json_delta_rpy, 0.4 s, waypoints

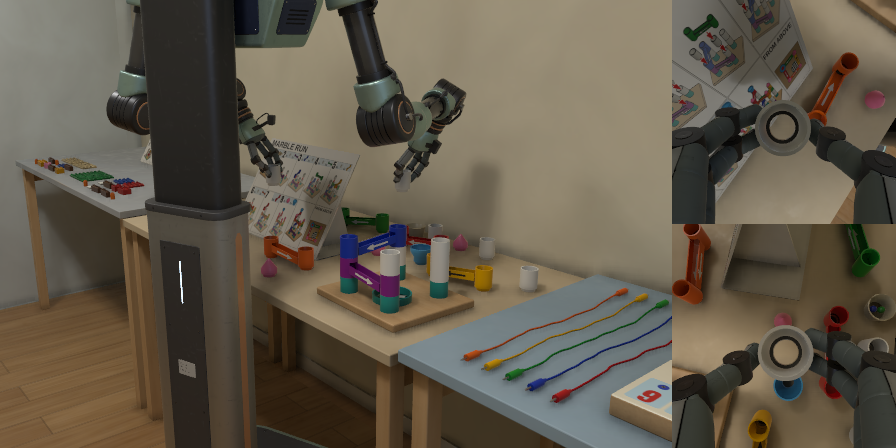R 450 -188 224, 7 50 -86, 99 -14 0, 32, tips 0 -24 145, 12 24 147, -12 25 146. L 356 161 221, 11 -49 -87, -98 -22 0, 32, tips 0 25 145, 12 -25 146, -12 -24 146. Base. Camera -1114 -937 566, 82 50 -26, 52 -86 -1

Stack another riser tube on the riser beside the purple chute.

{"right": {"position": {"x": 0.5, "y": 1.0, "z": 0.0}, "rotation": {"roll": -0.1, "pitch": 0.1, "yaw": 0.0}, "grip": 0.14, "thumb": {"thumb_x": 0.0, "thumb_y": 12.3, "thumb_z": -4.1}, "index": {"index_x": 0.0, "index_y": -9.3, "index_z": -2.5}, "middle": {"middle_x": 0.0, "middle_y": -9.3, "middle_z": -2.5}}, "left": {"position": {"x": 0.4, "y": 1.0, "z": -0.3}, "rotation": {"roll": -0.1, "pitch": 0.1, "yaw": 0.0}, "grip": 0.14, "thumb": {"thumb_x": 0.0, "thumb_y": -11.5, "thumb_z": -3.4}, "index": {"index_x": 0.0, "index_y": 9.1, "index_z": -2.4}, "middle": {"middle_x": 0.0, "middle_y": 9.6, "middle_z": -3.0}}, "base": {"forward": -45.5, "left": -10.0, "turn_left": -6.1}}
